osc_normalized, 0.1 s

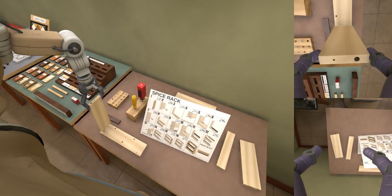R 331 -256 573, 0 0 -100, 0 100 0, 70, tips 0 -44 146, 0 43 147. L 346 505 285, 0 -1 -100, -100 -2 0, 72, tips 0 46 146, 0 -43 146. Base. Camera 83 43 828, 57 35 -74, 52 -86 0

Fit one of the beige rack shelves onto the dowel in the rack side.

[0.000, 0.000, 0.000, 0.000, 0.000, 0.000, -0.12, 0.000, 0.000, 0.000, 0.000, 0.000, 0.000, 0.000, 0.000, 0.000, 0.000, 0.000, 0.000, 0.09, 0.000, 0.000, 0.000, 0.000, 0.000, 0.000, 0.000, 0.000, 0.000]
